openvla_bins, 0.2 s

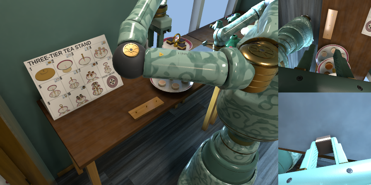R 474 -171 1269, 1 74 67, 39 -62 68, 30. L 60 -177 758, 0 74 67, -57 -55 61, 41. Base. Camera 752, 0 -74 -67

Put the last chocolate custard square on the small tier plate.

124 114 113 128 125 125 67 128 128 128 128 128 128 95 128 128 128
